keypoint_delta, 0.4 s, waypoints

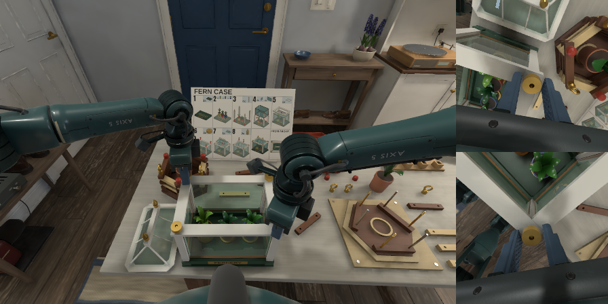R 115 437 239, 0 100 -1, 50 1 86, 30. L -116 436 389, -2 100 -2, -13 2 99, 30. Base. Head 0 42. Camera 640, 0 67 74, 100 0 0

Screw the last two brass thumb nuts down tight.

R500500500495500525505500473 L500500500521500485480500515 B500500500 E500500
